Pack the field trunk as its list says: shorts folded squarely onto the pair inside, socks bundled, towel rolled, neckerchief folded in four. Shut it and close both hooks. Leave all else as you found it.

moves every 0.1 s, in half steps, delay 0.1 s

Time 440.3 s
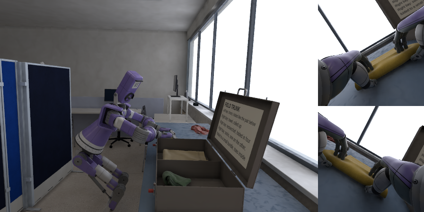C508 R532634662550584519584447510033t515524624i521572625m504572625r487569622e474594577 L531634697551584484415553506031t515476624i521430625m504429625r487432622e464608779

R498502500501500488500t501508498i500494499m500496499r500497500 L498502500499500490500t500497500m500504500
Rt500505499m500497500r500497500 Lt500499500i500501500m500501500r500503500
R500502500t500504499i500497500m500497500r500497500 Lt500494499i500503499m500501499r500505500
Ri500497500m500497500 Lt500490498i499506499m500503499
Rt500503500m500497500r500497500 Lt501490497
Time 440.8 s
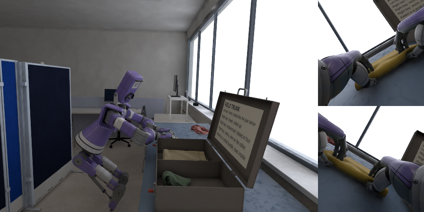C508 R531634662556581519581442510015t516535622i521564624m504567625r487565621e473597577 L530635696556581484419558506023t515472624i521435625m504433625r487436622e462610779

Rt500503500i500497500 Lt501493498i500505499
Rt500504499i499496499m500497499r500497500 Lt500495499i500504499m500502500r500502500
Rt500504499r500497500
Rt500504499i500496499m500497500 Li500504499m500502500
Lt500495499m500502500r500502499
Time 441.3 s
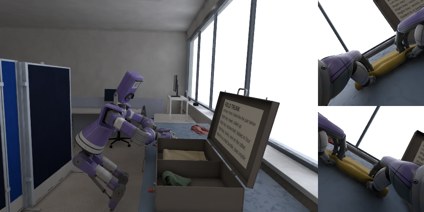C508 R531635662556581519581442510011t516537622i521562624m504564624r487562622e473597577 L531635696556581484419558506011t516464622i521439625m504437624r487440622e462610779

Ri500496499 Li500505499m500502500
Rt500505499i500495499m500498499r500498500 Lt500494499r500502500
Li500505499m500503500r500502500
R502498498500500502500m500498499r500498500 L502498500i500506498m500503499
R504494498500500506500m500498500r500498499 L504494500500500504500t500493498r500502500
R508488499499500512500m500497500 L508488499501500512500m500503499r500502500
R510484499499500516500i499495499 L510484499501500516500
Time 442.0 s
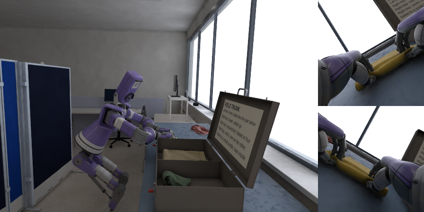C508 R532634662554582519582444510009t517538623i521561625m504562625r487559622e473596577 L531634696555582484417556506009t516464623i521441624m504440624r487443622e463610779

R512480499499500520500t499506498r500498500e512462503 L512480499501500520500
R514476499498500524500i500495499 L514476499498500524500
R516474499498500526500i500495498m500498499 L516474499498500526500
R516476499498500526500 L516476499500500524500i499505499
R516478499500500524500t500507498 L518478499500500524500e525462492
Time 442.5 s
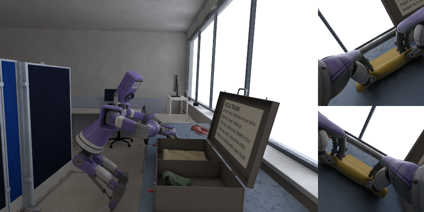C508 R535629662536592518592462511008t516537623i521560625m504561625r487557622e476587577 L534629696537591483408538506008t516464623i521441624m504440625r487445622e468603778

R518480499500500524500i500495499 L520480499500500526500t500492497r500501500
R520482499498500526500 L520482499500500526500i500505499
R522484500498500526500 L522486500498500526500t500492498
R522486500500500524500m501498500r500499500 L524488502498500524500
R522488500500500526500e513472517 L524488502498500524500m500502500
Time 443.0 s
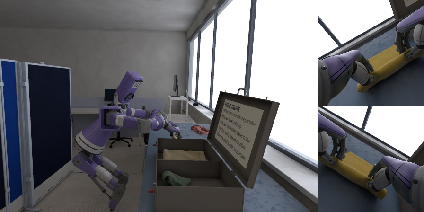C508 R539624662514598517598484511008t517538623i521560625m504561624r487557622e479579580 L539625696515597483401516506006t516463623i521443625m504441624r487445622e475595774

R522490500498500526500 L524490500500500526500t500492497i500505498m500503499r500501500
R520492499498500524500m500498499 L524492500500500526500i500506498
R520494499500500524500 L522494500498500524500
R522496498500500526500i500495499 L522494500498500524500m500502500
R524498500498500526500 L524498500500500524500
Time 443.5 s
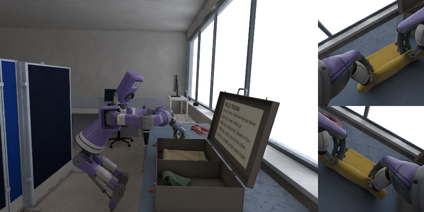C508 R544622662490598517599508511007t517538623i521560625m504560625r487556622e483574586 L544622696491598482400492506006t516463623i521444625m504442624r487446622e480590768

R524502500498500524500 L526502502500500524500
R524504500498500524500i499495498r500499500 L526504502500500526500
R522508500498500524500t499508498 L526506502500500524500
R520508499500500524500 L524506500498500524500
R518508499500500524500 L520508499498500524500
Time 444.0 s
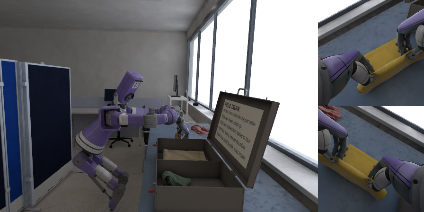C508 R549623662468593516595530511007t516538623i521559625m504560624r487556622e488574595 L550623696469593482405470507005t516463623i521444625m504442625r487446622e486587757

R518510499498500526500m500498499 L520510499500500526500
R520516499498502526500i500494498 L520516501500500524500
R520520499498502522500t500508497 L520520501500500522500
R516518499499500518500 L516518501501500520500
R510514499499500514500m500498500 L510514499501500516500t500492498
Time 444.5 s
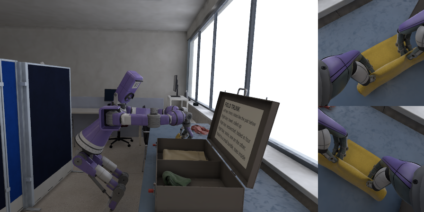C508 R553626662448584516585551511006t516538624i521559625m504559624r487556622e493576609 L554626696449584481414449507005t516463623i521444625m504443625r487446622e491584743

R504510498499500512500 L506510500499498510500
R502506500 L502508500500498506500
R502504500 Lt500491497m500502499r500501500
Rm500498499
hold
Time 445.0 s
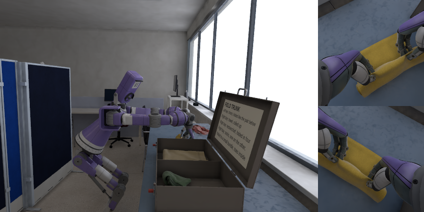C508 R554628661442580516582557511006t516538623i521559625m504559625r487556622e495577617 L555628695443580481418443507004t516463623i521444625m504443625r487447622e493583734

hold
R504498498500500494500 L502498502501500492500
R506496498499500488500i500495499 L504496502501502482500
R504496498499500480500t500507498e489490455 L504496502502500476500t500494498i499504499m500501500r500499500
R502496498502500474500 L502496500502500474500t499500500i499500500m500499500r500495500e486506557
R500496498502500474500t499504499i500496499m500499500 L500496500500500474500t499503501i500498501m500498501r500493500
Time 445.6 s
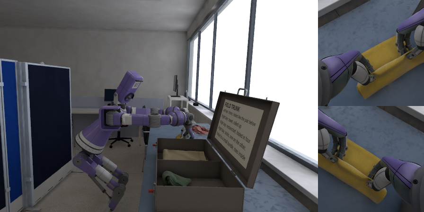C508 R555628661449585515586550511006t517538623i521559625m504559625r487556622e494576612 L556628696452586482412452507004t516462623i521443625m504443625r487447622e492585741

R500496500502500474500t499499500i500499499m500501500r500503500 L500496500500500474500t499505501i500496500m500497500r500493500
R500496500502500476500t498495501i500501500m500501501r500505500 L502498500500500476500m500497501
R500496500502500478500t498494501i500502500m500502500r501506500 L502496500500500478500t500503500i500497500m500498500r500497500
R502496500501500480500t499495500i500502500m500502500 L502498500501500482500
R502498500501500480500t499495500i500502500m500502500r500503500 L502498500501500482500t500502500i500498500m500498500r500498500
